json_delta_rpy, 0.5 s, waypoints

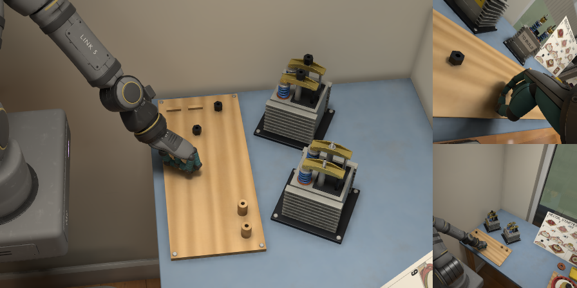R 386 107 4, 0 0 -100, 87 -50 0, 2, tips 15 28 90, 16 48 92, 5 37 55. Base. Camera 355 -720 1071, 8 64 -77, 99 -12 0

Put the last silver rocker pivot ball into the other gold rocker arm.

{"arm": {"position": {"x": 141.8, "y": -77.4, "z": 111.3}, "grip": 0.00, "thumb": {"thumb_x": 0.3, "thumb_y": 3.4, "thumb_z": -1.2}, "index": {"index_x": 0.4, "index_y": -3.3, "index_z": -1.5}, "middle": {"middle_x": 0.0, "middle_y": 0.0, "middle_z": -0.1}}}
